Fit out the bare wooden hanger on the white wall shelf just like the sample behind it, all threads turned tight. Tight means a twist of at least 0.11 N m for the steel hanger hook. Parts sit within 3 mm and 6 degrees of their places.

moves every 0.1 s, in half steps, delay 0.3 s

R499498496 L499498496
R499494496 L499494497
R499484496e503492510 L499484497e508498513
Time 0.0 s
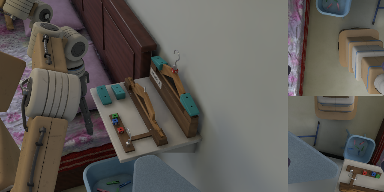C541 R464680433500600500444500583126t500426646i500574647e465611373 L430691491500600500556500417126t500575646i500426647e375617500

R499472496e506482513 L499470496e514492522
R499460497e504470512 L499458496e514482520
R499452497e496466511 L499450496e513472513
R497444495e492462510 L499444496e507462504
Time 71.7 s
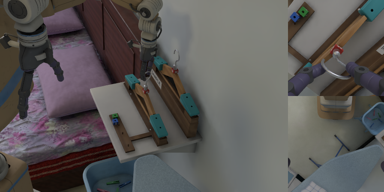C541 R450642410500600500539500592126t500426646i500574647e400574377 L515725540499600500547500589028t500522646i500478647e467633549

L497496497500608500500
L496496499500610500500
L497496497500608500500e504508501
L497496497500598500500
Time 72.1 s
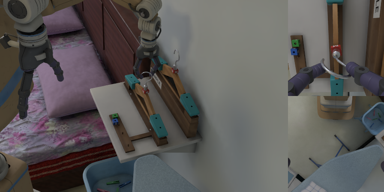C541 R450642410500600500539500592126t500426646i500574647e400574377 L515725540500600500596500529028t500522646i500478647e467631549

L496496499500584500500
L496496499500566500500t500501499
L496496499500546500500
L496496499500524500500i500502499
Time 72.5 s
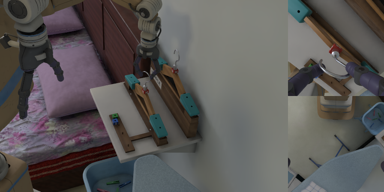C541 R450642410500600500539500592126t500426646i500574647e400574376 L515725540500600500589500454028t500522646i500477647e467632549

hold
Lt500498500i500503499
hold
L496496499501498498500t500506500i500494499
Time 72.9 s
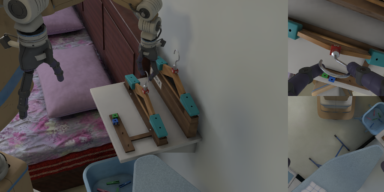C541 R450642410500600500539500592126t500426646i500574647e400574377 L515724540500600500567500426031t500524646i500477647e467632549

L496496499501480498500t500520500i500480500
L494492498500460500500t500531499i500470499
L492474499500458500500t500522499i500476499
L486456491500464500500t500508500i500489500
L462460468500468500500i500499500
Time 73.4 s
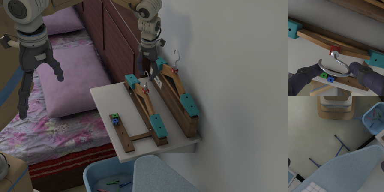C541 R450642410500600500539500592126t500426646i500574647e400574377 L515724540501600500572500431042t500531646i500472646e467632550

L438478445500470500500t500497501
L426500431500470500500
L422516425499472502500t500499500
L424524424499484502500
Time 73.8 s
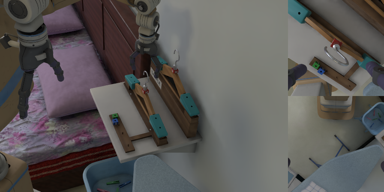C541 R450642410500600500539500592126t500426646i500574647e400574377 L512718537501600500589500454084t500550646i500450646e464631553

L428524427
L441520444
L458512463
L475504479
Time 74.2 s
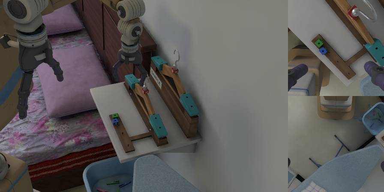C541 R449642410500600500539500592126t500426646i500574647e400574377 L497721522501600501596499471081t500549646i500452646e461633555

L492500493497500501500
hold
L496496499
hold
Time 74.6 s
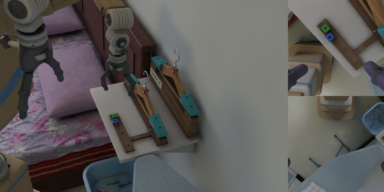C541 R449642410500600500539500592126t500426646i500574647e400574377 L488724513501600501596500471080t500549646i500452646e462634554

L497496501498498499500t500495500i500506500
L499500521492488499500t500489500i500512500
L503502547484476499500i500512500
L505506571473466497500t500492500i500512500
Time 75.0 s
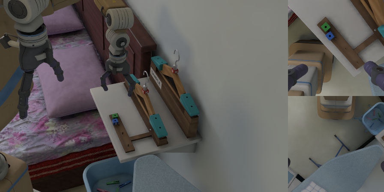C541 R450642410500600500539500592126t500426646i500574647e400574377 L488724513500600500596500471080t500548646i500452646e462634554

L507506585470458496500t500493500i500507500e399530550
L509508592468454495500t500492499i500512498e403534537
L512510590466452495500t500496500i500504500
L523512582466454495500t500498500i500503500
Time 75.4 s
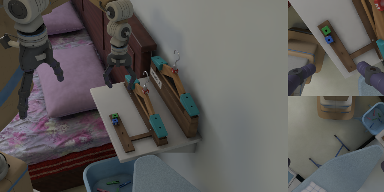C541 R449642410500600500539500592126t500426646i500574647e400574377 L489726524503599485600496491056t500537646i500465646e450637562

L534516573467456497500t500487497i500517496
L554522554470458496500t500498500i500500501
L566524535476462496500t500492499i500510498
L559520512486478497500t500505501i500492502
